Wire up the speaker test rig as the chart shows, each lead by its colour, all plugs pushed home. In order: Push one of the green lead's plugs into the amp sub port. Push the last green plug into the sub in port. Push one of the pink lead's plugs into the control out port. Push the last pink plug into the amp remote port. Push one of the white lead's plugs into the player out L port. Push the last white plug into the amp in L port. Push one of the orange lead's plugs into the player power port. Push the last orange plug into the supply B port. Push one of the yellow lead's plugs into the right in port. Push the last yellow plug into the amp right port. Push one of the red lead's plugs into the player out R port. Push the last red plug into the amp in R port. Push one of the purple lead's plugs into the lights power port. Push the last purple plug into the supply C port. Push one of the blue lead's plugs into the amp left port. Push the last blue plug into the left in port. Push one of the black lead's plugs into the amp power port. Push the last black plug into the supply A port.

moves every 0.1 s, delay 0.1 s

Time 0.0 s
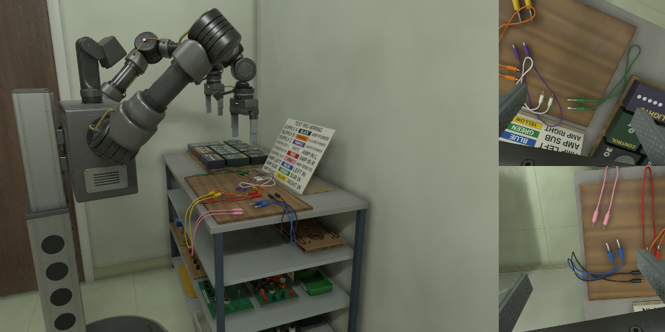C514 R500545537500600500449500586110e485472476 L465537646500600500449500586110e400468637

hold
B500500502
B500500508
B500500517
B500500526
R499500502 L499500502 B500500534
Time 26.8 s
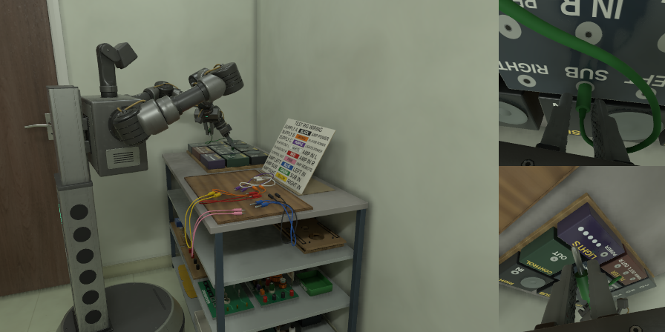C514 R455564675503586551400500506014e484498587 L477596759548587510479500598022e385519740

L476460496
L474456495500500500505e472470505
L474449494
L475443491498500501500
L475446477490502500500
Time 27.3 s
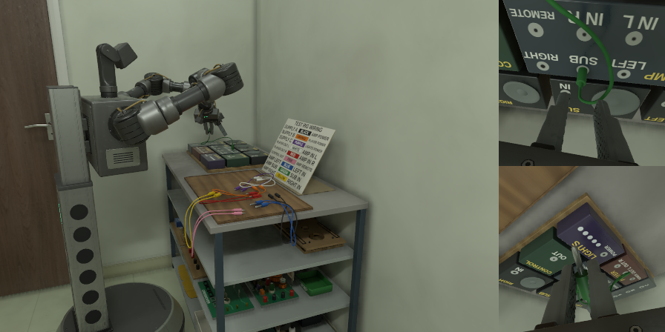C514 R455564675503586551400500505014e484498587 L466577757548587510479500598027e371506743

L474455461482504500500
L476472446474506499500e471499509
L479485436468508499500e474513513
L481492431465508499500e476525516
L481493430464508499500
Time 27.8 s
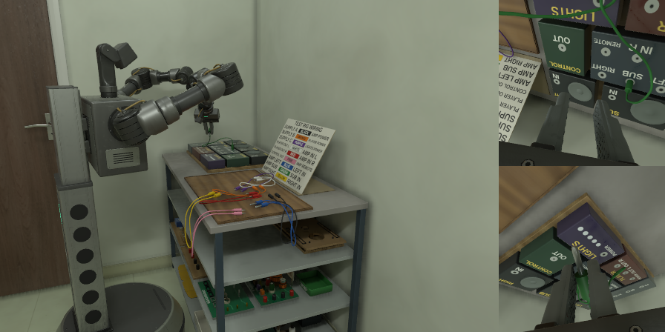C514 R455563675503586551400500505014e484498587 L454557735551583477486534593027e356501746

L480492430464509498500
L481491431465509498500
L488496435471507498500
L496503439477506499500e505532505
L508511447486504499500e518521500
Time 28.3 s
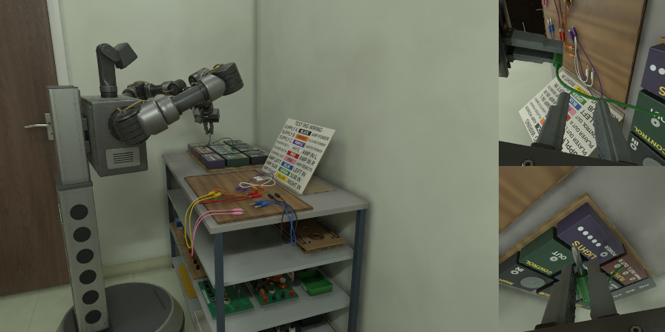C514 R455563675503586551400500506014e484498587 L447554699548553430500580560027e348521753

L515516457
L512512474498500500500
L505505490
hold
hold
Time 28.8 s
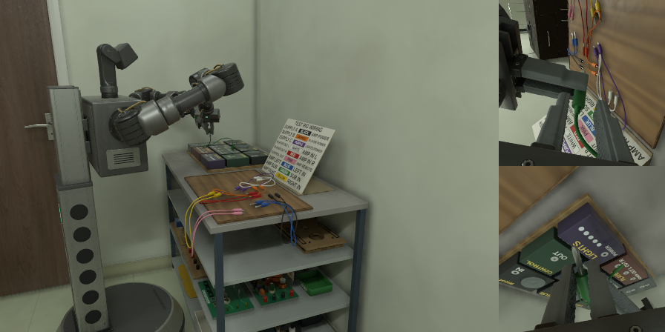C514 R455564675503586551400500506014e484498587 L452559682546543422502587550027e356527752

hold
hold
hold
hold
hold
hold
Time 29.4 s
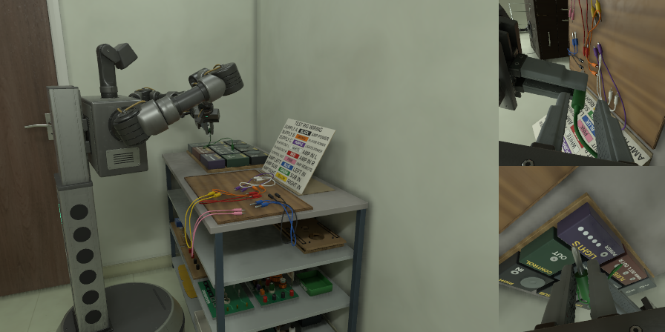C514 R455564675503586551400500506014e484498587 L452559682546543422502587550027e356527752

R500501500501500500500 L507503493
R500502501502500500500 L512506488
R501502501502500500500 L512505489
L508503493
hold
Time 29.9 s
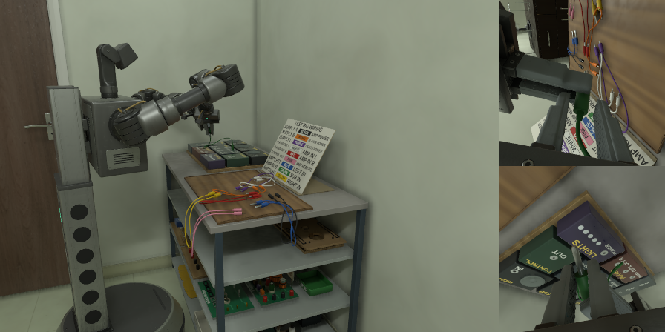C514 R455564675503585553400500506014e485499587 L456561678546543422502587550027e360528751

hold
hold
L500500500500501499492
hold
L500500500500500500500
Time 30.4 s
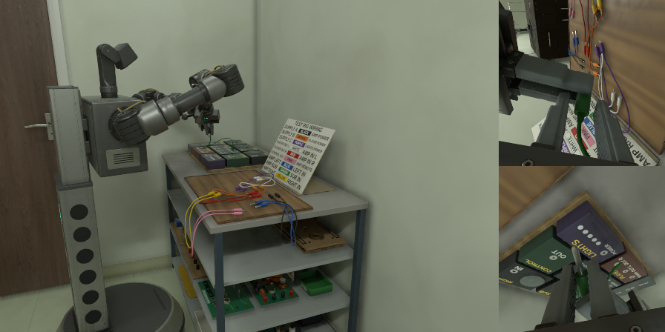C514 R455564675503585553400500506014e485499587 L456561678546543422503587550027e361528751

hold
hold
hold
L500500499500500500482
hold
hold
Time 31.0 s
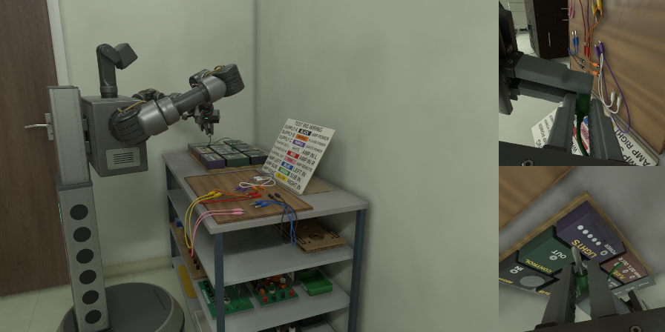C514 R455564675503585553400500505014e485499587 L456561678546543422503587550014e361528751

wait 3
R500499500500500500514
hold
hold
R500500500 L500500500
hold
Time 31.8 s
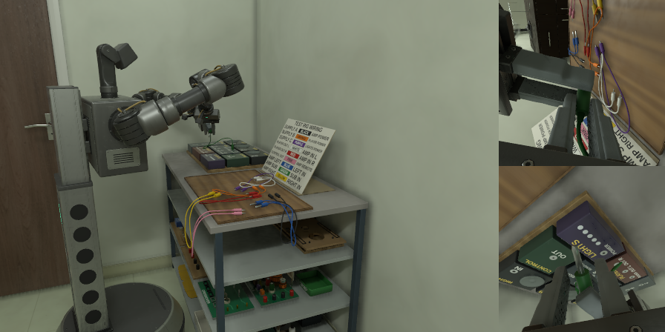C514 R455564675503585553400500505028e485499587 L456561678546543422503587550014e362528751

hold
R500493494 L501496507
R499480484500499499500 L503490518501500500500
R503482469499493498500 L510490533510503497500
R509500451496484496500 L521496547522507494500e516462489
R516517440494478495500 L532503555532509492500e528450480
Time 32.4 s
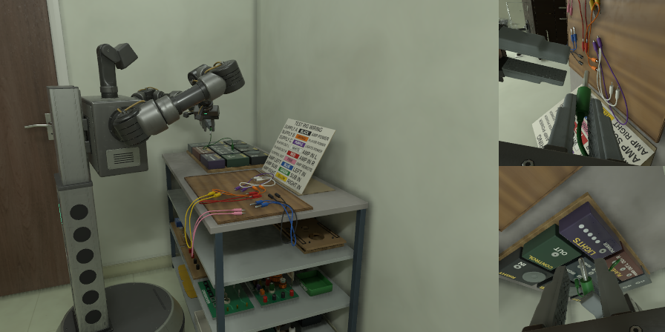C514 R455559669502585552400502502028e486496580 L457558686545546424505584554014e361525751

R520523435493476494500 L537505558537510491500e535446472
R519524435492475494497 L536506559538511491500e537451467
R516523436492475493500 L535504562538511491500e537458464
R515524437492475493500 L535503563536508491500e535470466
R517524436492475493500 L537501563532503493500e532482469
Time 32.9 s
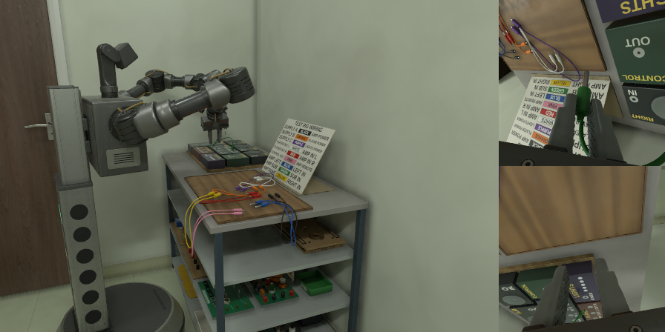C514 R465569637492591541409510460024e495503552 L474560716542578454528537588014e378502738

R518524436492475494500 L537501562524495495500e534497474
R519524436492475494500 L537502561515486498500e539512475
R519524436492475494500 L534510557508479499500
R518524436492476493497e489506457 L530521549504474500500
R518523436492476493500e484496460 L521534535502474500500
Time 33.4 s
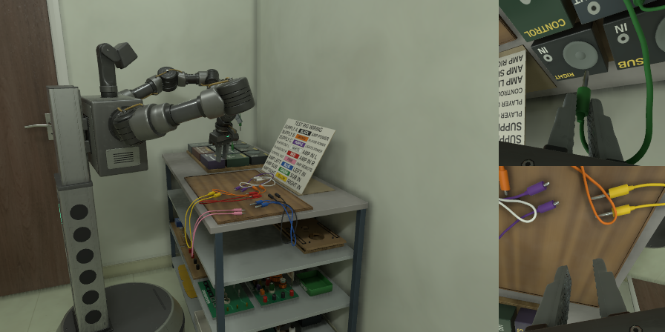C514 R476581604489596525438513423025e495511527 L491562748549587490516502599014e398502724

R519522436492475493500e483496462 L511544519502477499500
R519522436492475493500e484504464 L503549508501482499500
R519522438492476493500e484505466 L500550503500488500500
R520523436492476493500e483510465 L500540501500494500500
R521522436492475493500e482515464 L500520500
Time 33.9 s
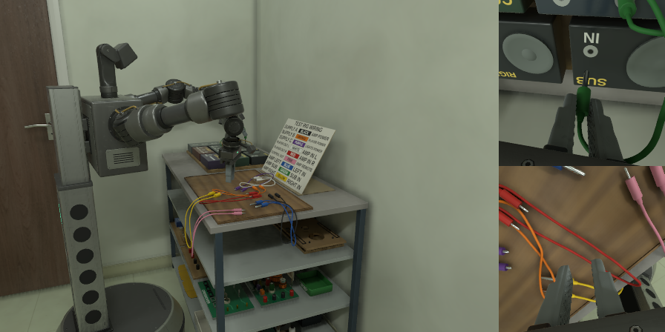C514 R487593571494599509478507403022e487512506 L496583758549587509481501598014e405518723

R516517450494481495500
R508508473497490497500
hold
R501500501
hold
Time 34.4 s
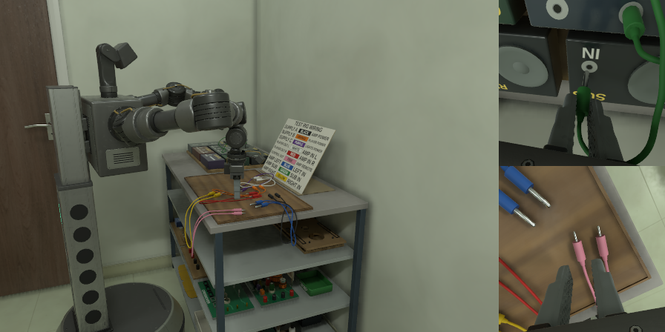C514 R493600552499600501505501400022e481518494 L496588758549587510479500598014e404520725

hold
L500499499
R500499499 L500499499
hold
hold
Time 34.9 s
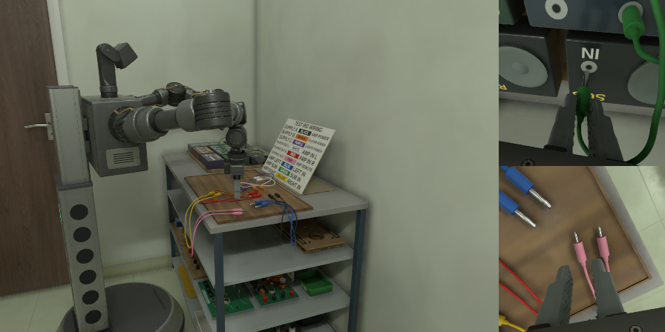C514 R494600552500600501505501400022e481518494 L496588758549587510479500598014e405520725

hold
hold
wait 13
R505513501499500499500 L499501501
R509525502499499499500 L499503502500499500500
R508527502 L500507502
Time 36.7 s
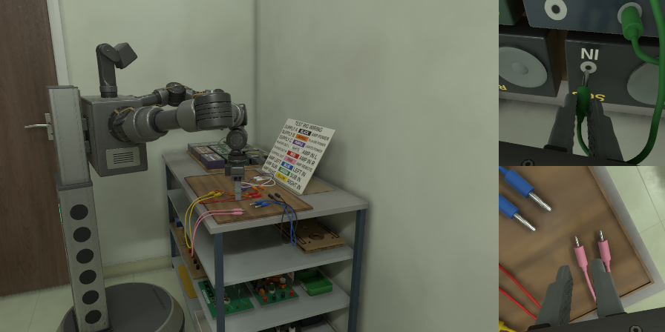C514 R495604552500600500505500400022e482518495 L496589758549587510479500598014e405520725

R506523501 L500511500
R502518500 L499514499
R500514500500500499497 L499517500
R500508500 L500519500500500500500
R501503501500500500481 L500523500
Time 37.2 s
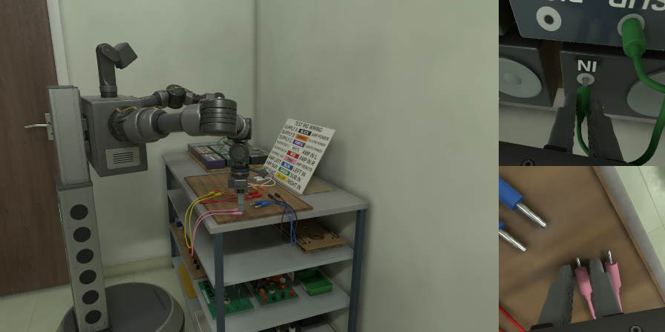C514 R497614552501600499506499400019e485523498 L496594758549586511478500598014e404523726

L500519500
L500516500
hold
L500509500
L500504500
L500498500
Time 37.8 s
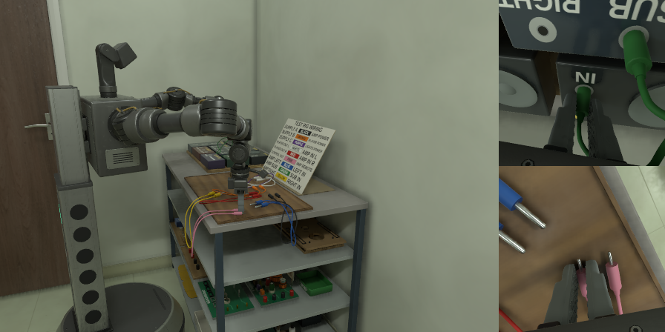C514 R497614552501600500506500400010e485523498 L496597758550586511478500598014e404526726

L500497500
hold
hold
L499497500500500499510
L499497500500500499508
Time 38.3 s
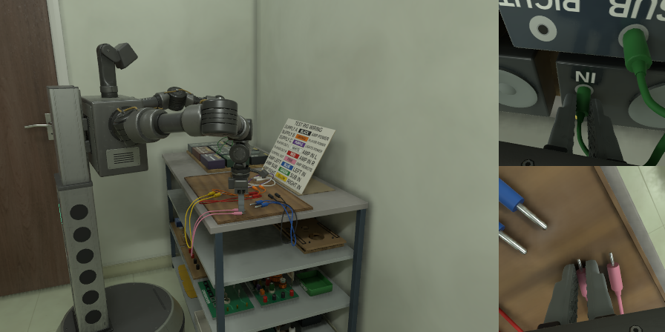C514 R497614553501600499506499400010e485523498 L496597758549587511478500598014e405526726

hold
hold
R499497500 L497497499
R499480502e497489498 L489485498
R498462506501502500500e495481499 L479470497e476469517
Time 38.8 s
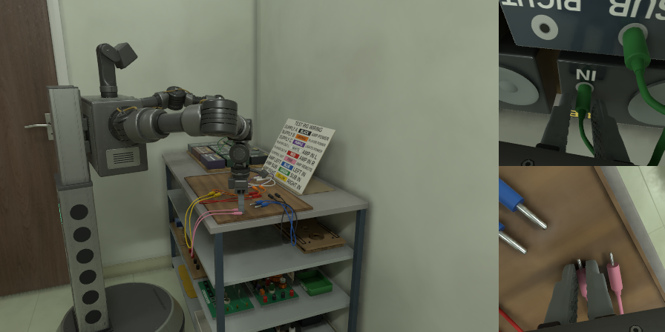C514 R497614553501600499506499400010e485523498 L496596758549586511478500598022e404525727

R492456522503509501500e500477509 L473458496
R486461539505516502500e507477520 L472453495500500500505
R484468552506520503500e511475528 L473445494499501501500
R483472557507522503500e511476531 L473442491497501501500
R482473559508523503500e510477533 L468447476489503500500
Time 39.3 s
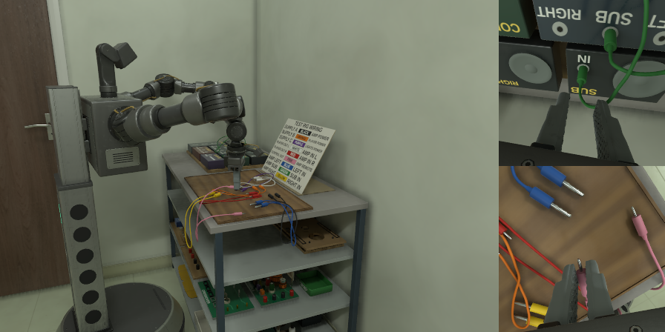C514 R492595567499600506486506401010e486512504 L483575755549586511478500598027e388507734

R482472558509523503500e508478533 L463460459481505500500
R482471559509523503500e507478535 L461475446473506499500
R482472559508523503500e506478536 L462488439469507499500
R483474559508523504500e503478540 L462494436467508499500
R483475559508523504500 L462494436466509499500
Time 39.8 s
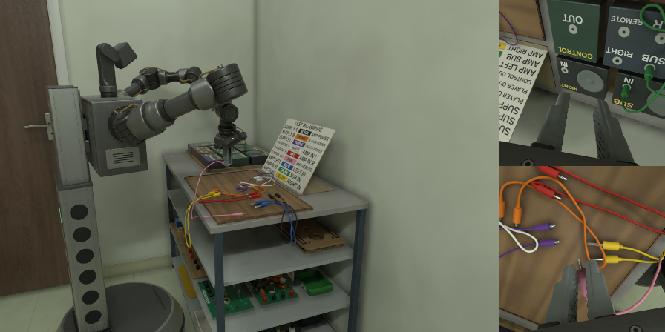C514 R482580597500598520447517417010e489499523 L466557733552582477487534593027e367501743

R481480560509523505500 L460491435465509499500
R478487561509523506500 L462492436466509499500
R477493562509522507500e502493551 L470496437471508499500e478540513
R477495562509522508500e499494553 L482503439476506499500e491534507
R477497561509522509500e497498552 L499511446485504500500
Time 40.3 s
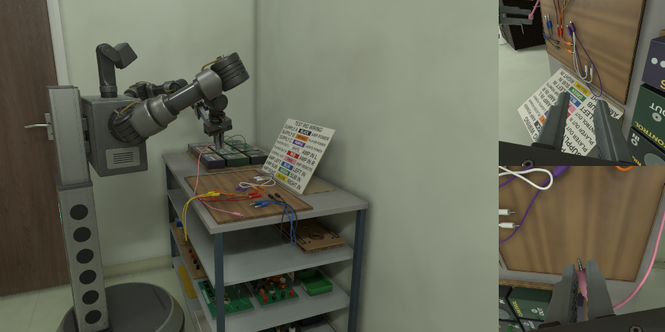C514 R470571628501594533417519448010e490491548 L449553700548554431500579561027e349521753

R477497561509521509500 L512516455492502500500
R478497561509521508500 L512513472
R480495561509522508500 L505506489
R485486562509522509500e487500545
R493479556509520509500e487498534
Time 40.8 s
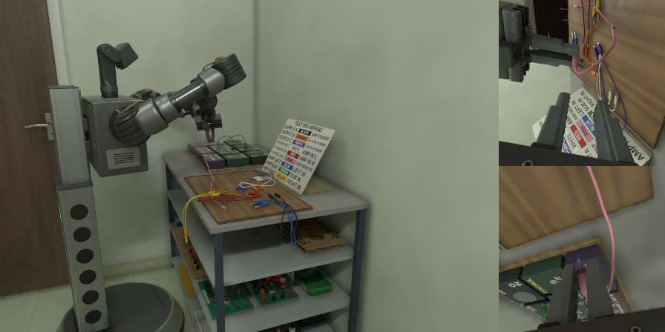C514 R457569659502589546401509486010e485492576 L452559681546543423502587550027e356529753

R500483535506512506500e491498519
R503493513503505503500
hold
hold
hold
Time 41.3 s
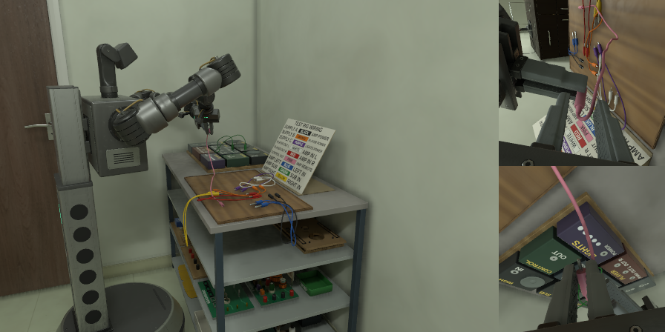C514 R455564675503585552400500506010e481491585 L451559682546543423502587550027e356529753

L500500500
hold
hold
R500500499
hold
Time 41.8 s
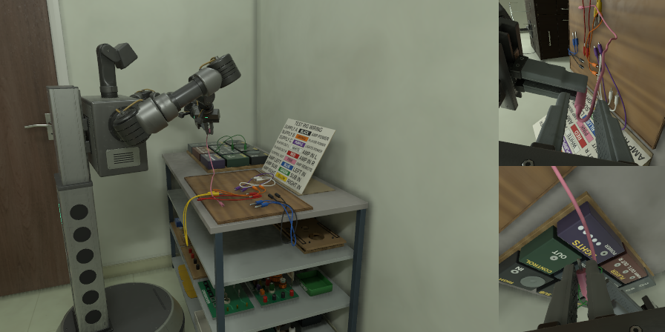C514 R455564675503585552400500506010e481491585 L452559682546543422503587550027e356529753

hold
hold
hold
hold
hold
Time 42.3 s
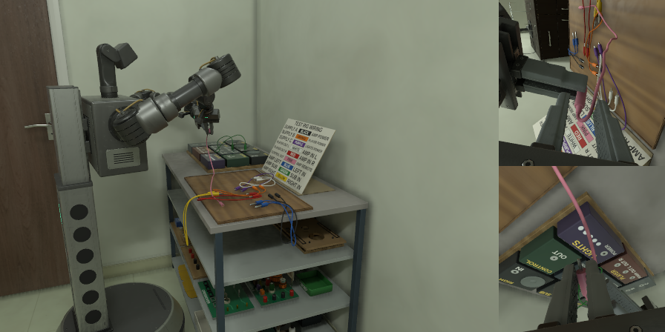C514 R455564675503585552400500506010e481491585 L451559682546543422503587550027e356529753

hold
hold
hold
hold
R500499501500500499500 L506503494
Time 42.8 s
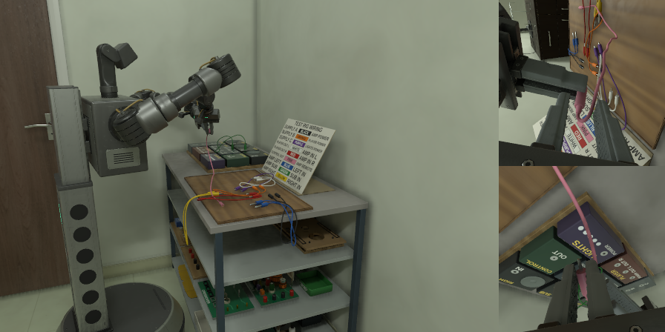C514 R455564675503585552400500506010e481491585 L451559682546543422503587550027e356529753

R500499502 L513505489
L513505489501501500500
L509503493
hold
hold
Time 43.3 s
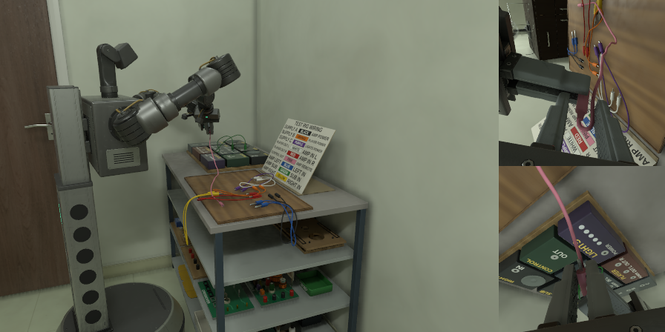C514 R455564675504585552400501506010e481491586 L456560678545544422503586550027e362530751

hold
L500500499500500500492
hold
hold
hold
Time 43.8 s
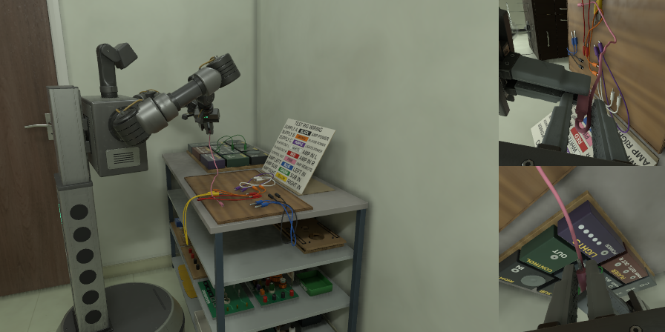C514 R455563675504585552400501506010e481491586 L456561678545544422503586550019e362530751

L500500500499500500481
hold
hold
R500500501
hold
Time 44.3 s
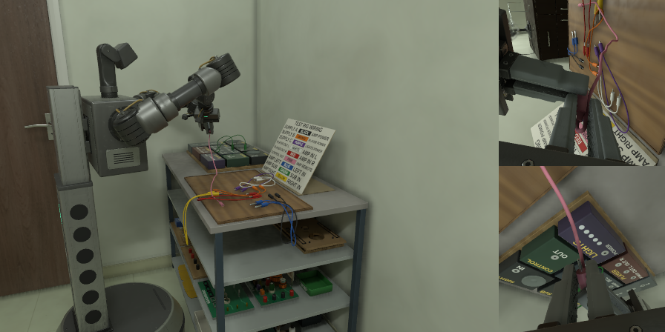C514 R455563675504586551400501506010e481491586 L456561678545543422503587550012e362530751

hold
hold
L500499499
hold
hold
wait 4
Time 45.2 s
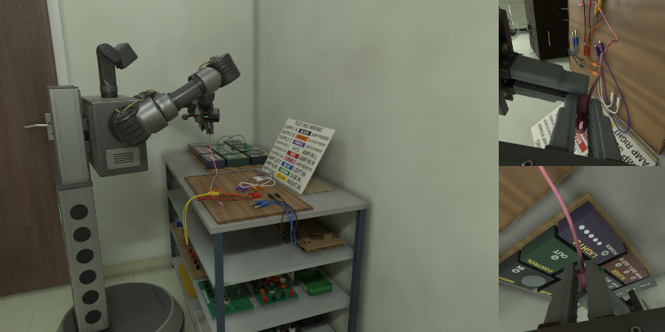C514 R455563675504586551400501506010e481491586 L456561678546543422502587550012e362530751

hold
hold
hold
hold
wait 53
B500500493
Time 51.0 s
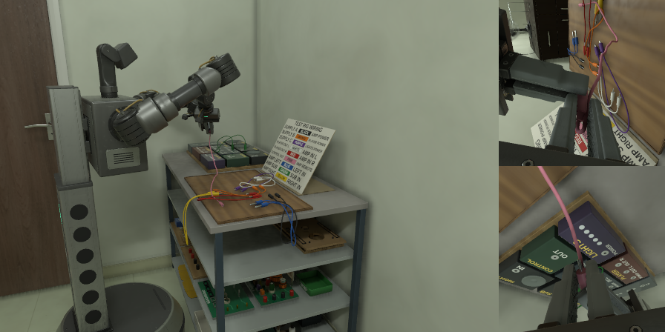C514 R455563675504586551400501506010e481491586 L456561678546543422502587550012e362530751

B500500478
L501499497 B500500461
R501501498 B500500451
B500500451
R500500500 B500500462
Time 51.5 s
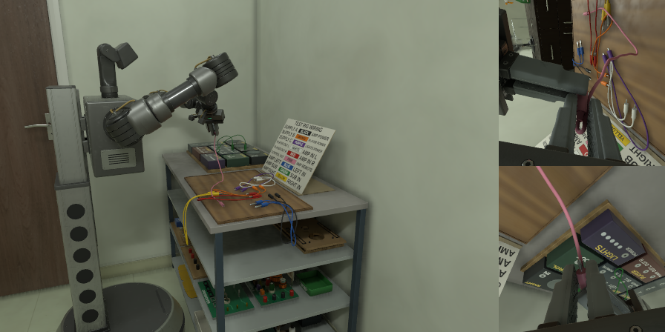C514 R464563663510586551402501517010e479491574 L465561666536543417508587549012e377530750

B500500482
R498500504 L498499502
hold
B500500499
L500502509499498501500
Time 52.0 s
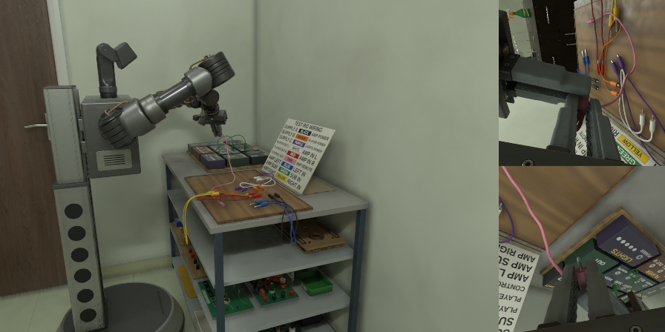C514 R467563656513586550403501523011e477490566 L469560658531544416512586550011e389530748

hold
L500498498
hold
L499499499
hold
